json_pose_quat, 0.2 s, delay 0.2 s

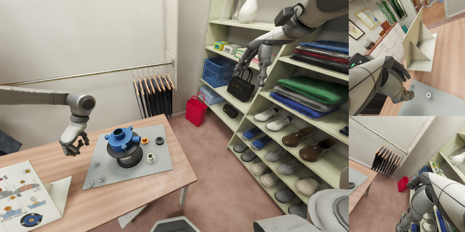R 499 -323 527, 0 0 -100, 100 0 0, 104, tips 9 -10 133, 25 112 135, 7 113 135, -11 113 131. L 507 395 204, 0 1 -100, 84 -54 -1, 33, tips 14 -26 134, 25 -75 136, 7 -75 135, -11 -44 72. Base. Camera 138 -12 700, 73 -10 -68, -13 -99 0
{"right": {"position": [0.499, -0.323, 0.527], "rotation": [0.001, -0.707, -0.707, 0.000], "gripper": 0.104, "thumb": [0.009, -0.010, 0.133], "index": [0.025, 0.112, 0.135], "middle": [0.007, 0.113, 0.135], "ring": [-0.011, 0.113, 0.131]}, "left": {"position": [0.507, 0.395, 0.204], "rotation": [0.003, -0.877, -0.481, -0.001], "gripper": 0.033, "thumb": [0.014, -0.026, 0.134], "index": [0.025, -0.075, 0.136], "middle": [0.007, -0.075, 0.135], "ring": [-0.011, -0.044, 0.072]}, "base": [0.000, 0.000, 0.000]}

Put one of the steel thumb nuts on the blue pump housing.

{"left": {"position": [0.507, 0.397, 0.180], "rotation": [-0.001, -0.789, -0.615, -0.001], "thumb": [0.015, -0.026, 0.134], "index": [0.026, -0.075, 0.135]}}
